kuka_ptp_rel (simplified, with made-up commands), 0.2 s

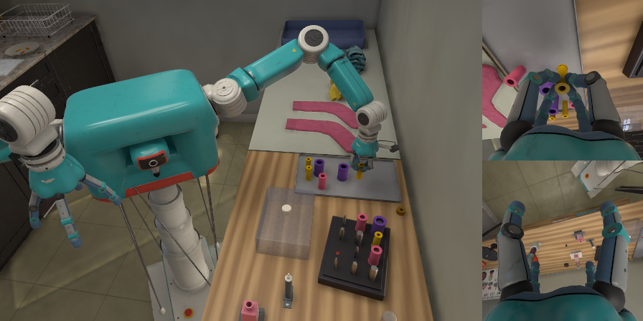R joints 119 42 -70 65 115 -115 -35, 467 -135 485, 0 0 -100, 0 100 0, 126, tips 0 -73 123, 72 0 123, 0 72 123, -72 0 123. L joints 73 119 -107 98 -71 58 -13, 242 663 117, -1 0 -100, 100 2 -1, 14, tips 0 13 121, 14 0 121, 0 -14 122, -13 0 121. Torso joints 452. Base. Camera 989 54 969, -73 19 -66, 31 95 -8

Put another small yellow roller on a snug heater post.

R: PTP_REL {A1 0.01, A2 -0.05, A3 -0.01, A4 -0.05, A5 -0.01, A6 0.00, A7 -0.01}
L: PTP_REL {A1 1.93, A2 -0.94, A3 5.93, A4 1.25, A5 -1.29, A6 6.50, A7 5.66}
L: GRIP(0.5)
